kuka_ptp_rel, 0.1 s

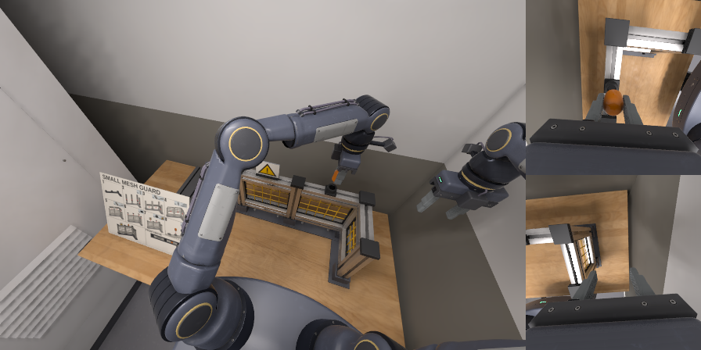R joints 9 11 3 89 -21 79 -2, 434 -335 401, 0 0 -100, 1 -100 0, 60. L joints -27 55 26 56 -35 89 -39, 505 -89 375, -1 0 -100, -100 -1 1, 33. Torso joints 577. Base. Camera 48 22 838, 63 20 -75, 31 -95 0

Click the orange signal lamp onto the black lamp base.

L: PTP_REL {A1 0.20, A2 0.39, A3 -0.17, A4 0.35, A5 -0.13, A6 -0.75, A7 0.04}
L: GRIP(0.1)
